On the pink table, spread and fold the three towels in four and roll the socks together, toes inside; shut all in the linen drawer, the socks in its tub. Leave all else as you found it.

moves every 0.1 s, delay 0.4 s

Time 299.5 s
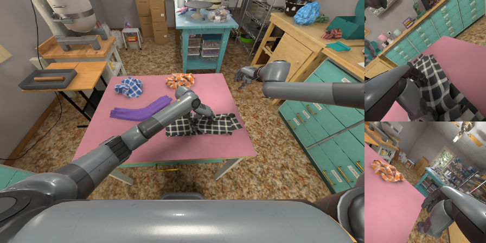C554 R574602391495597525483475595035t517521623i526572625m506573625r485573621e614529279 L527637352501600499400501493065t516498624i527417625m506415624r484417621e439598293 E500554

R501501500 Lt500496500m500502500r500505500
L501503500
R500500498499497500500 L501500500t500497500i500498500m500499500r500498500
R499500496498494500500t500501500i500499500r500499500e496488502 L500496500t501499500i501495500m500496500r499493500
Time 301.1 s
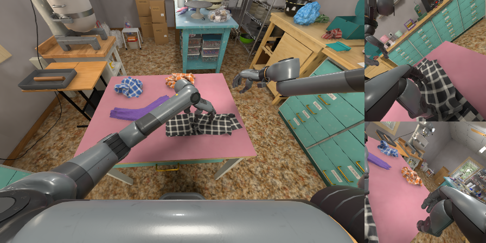C555 R572603381492599513449484585030t517524623i526571625m506570624r485571621e607514281 L526628352502600499400502493054t517488624i527418625m506416624r484417621e437596294 E500554

R494508480495484497500i500499500m500499500r500499500e500502501 L487493498500495500500t500499500i500501500r500503500
R493509480495484496500t500505499i500497499e500503502 L483494497500493500500t500495500i500504500m500502500
R493510480496485496500t500501500i500499500e501504502 L479495497500492500500t500498500i500503500m500503500r500503500
R493511480496485496500m500499500e501504501 L477496497500492501500t500496500i500503500m500502500r500502500
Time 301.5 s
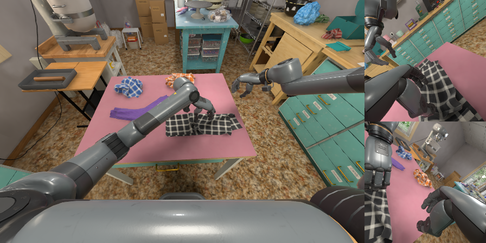C555 R571606374494600507432491573030t517524623i526570625m506570624r485570621e608515281 L524625352502600499401502490050t517485624i527420625m506418624r484419621e436596294 E500554

R493512480496485495500m500499500e500505503 L476496497500492501500t500501500i500501500r500501500
R493513481496485495500e500506504 L475496497500491500500m500501500r500502500
R494514482497485495500e500507504 L475498498500491500500t500493499i500505499m500503500r500504500
R496515483498484495500e500508504 L476502498500491501500t500497500i500502500r500503500
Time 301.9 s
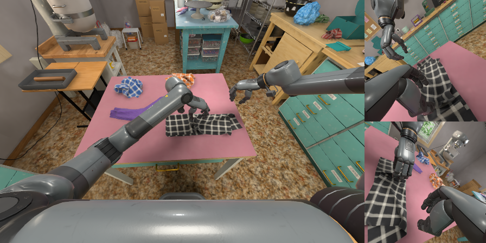C555 R568610364500600500416500555027t517526623i525568625m506569624r485569621e608517281 L515623351502600500402501478044t517483624i526423625m506420624r485422621e429599289 E500554

R496517483498484494500e500509505 L476505498500492500500t500497500i500503500m500505500r500504500
R497520484498485494500e499510507 L476510498500492500500m500505500
R497521485498486495500e499511507 L476515498500492500500t500498500i500503500m500505500r500503500
R498520488499487495500e499512506 L478516499500493499500t500496500m500501500r500502500
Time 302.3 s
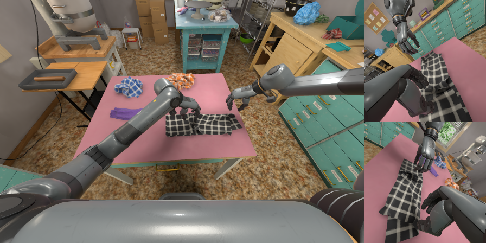C555 R566617356508600497406509533027t517525623i525569625m506568624r485569621e608520283 L504622350501600500406501465038t517479623i526427624m506423624r485425621e421601283 E500554

R499517491499489496500e499510505 L481515499500494499500t501489498i500506499m500502499r500502500
R499513493499492497500e499510505 L486512499500495500500t500499500i500501500m500502500
R499509495500495498500e500505502 L491507499500497500500t500495499i500503500m500503500
R500504498500498499500e500503501 L496503500t500504501i500498501m500501501
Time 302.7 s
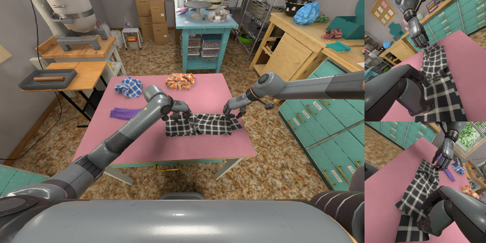C554 R565626349518598498402518512027t517525623i525569625m506568624r485569621e608524285 L494627349502600501411502454033t517478624i526429625m506428624r485428621e415604275 E500554

R500500500
Lt500504501
hold
R500501500 L500501499
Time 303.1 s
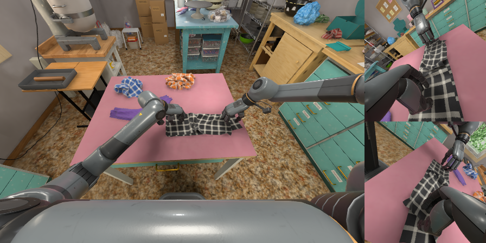C555 R565630347521598499402521503027t517525623i525569625m506568624r485569621e608527287 L490631349503600501414503450025t517473623i525432625m506430624r485430621e412605271 E500554

R500505500 L500505499
R500508500 L500509500
R501509499 L501510500
R500509500 L501509500
R500508500 L500508500
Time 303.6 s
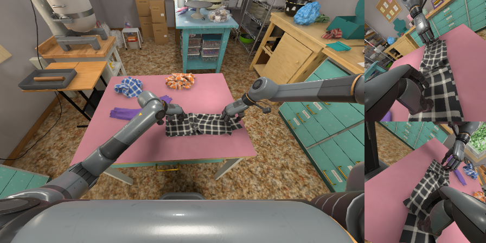C555 R565630348521598499402521503027t517525623i525569625m506568624r485569621e608528287 L490631349503600501413503450030t517476624i526430625m506430625r485430621e412606271 E500554

R500506499 L500506500
R500504500 L500505500
R500503500 L500504499
R500503500
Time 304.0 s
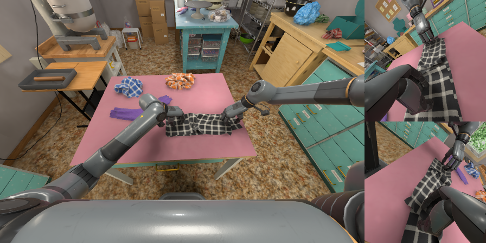C555 R565634347521598498402521503027t517525623i525569625m506568624r485569621e607530288 L490635349503600501414503450030t517476624i526430625m506430625r485430621e413606270 E500554

L500503500
R501502500 L500502500
Lt500501500
hold
